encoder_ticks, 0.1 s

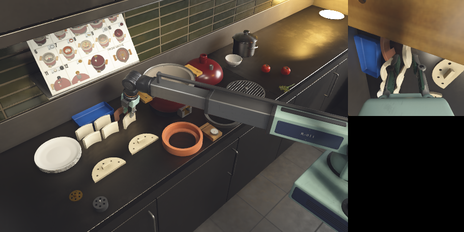R joints -24 90 223 223 -7 -75 100, 941 376 85, 29 0 -96, -92 -27 -28, 29. Torso joints 715. Base. Camera -44 955 1028, 56 -50 -65, -67 -75 0
1770,3071,223,223,1968,1199,3181,29,715,0,0,2048

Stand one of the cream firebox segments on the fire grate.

1772,3056,226,226,1968,1214,3181,29,715,0,0,2048
